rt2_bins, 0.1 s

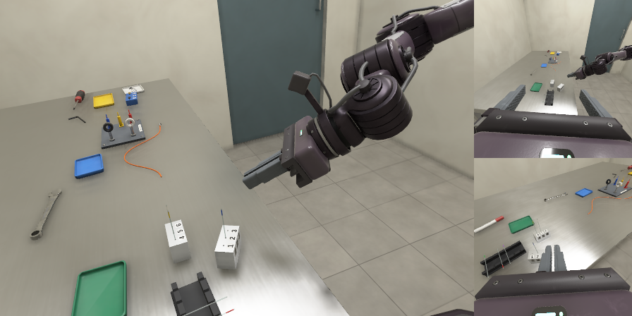R 570 132 121, 83 14 -55, 17 -99 0, 5. L 356 494 323, 71 -66 -24, -69 -71 -11, 110. Camera 430 529 397, 33 -81 -49, -94 -33 -9

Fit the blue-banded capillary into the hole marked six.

0 129 138 127 128 128 128 238 128 128 128 128 128 128 0
